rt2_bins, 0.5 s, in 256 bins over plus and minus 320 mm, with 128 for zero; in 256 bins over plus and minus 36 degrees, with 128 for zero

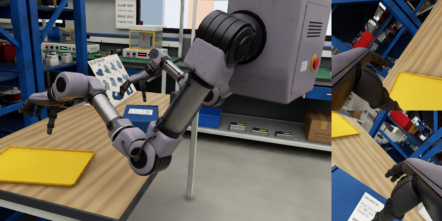R 665 -88 147, 10 9 -99, 73 67 14, 94, tips 15 -8 124, 25 101 125, 5 101 125, -16 100 122, -38 96 106. L 613 381 157, 31 20 -93, -95 2 -31, 94, tips 15 7 124, 25 -101 125, 5 -101 125, -16 -101 122, -39 -97 106. Base. Camera -276 789 498, 61 -73 -30, -76 -65 4

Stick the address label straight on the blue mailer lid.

0 112 113 156 147 109 126 5 128 128 128 128 128 128 128 128 128 128 128 128 128 128 128 128 128 128 128 128 128 6 128 128 128 128 128 128 128 128 128 128 128 128 128 128 128 128 128 128
